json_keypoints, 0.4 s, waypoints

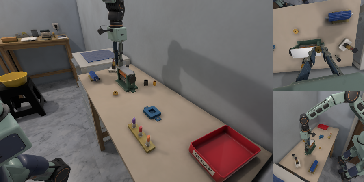R 605 69 128, 0 0 -100, 23 97 0, 24. Base. Camera 95 -440 388, 68 50 -54, 60 -80 1
{"arm": {"points": [605.6, 69.7, 248.3, 600.4, 47.9, 128.4, 610.3, 90.6, 128.2]}, "base": [0.0, 0.0, 0.000]}

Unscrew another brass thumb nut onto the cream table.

{"arm": {"points": [606.0, 68.4, 248.5, 615.5, 57.1, 128.6, 597.4, 79.8, 128.5]}, "base": [0.1, -0.4, 0.001]}
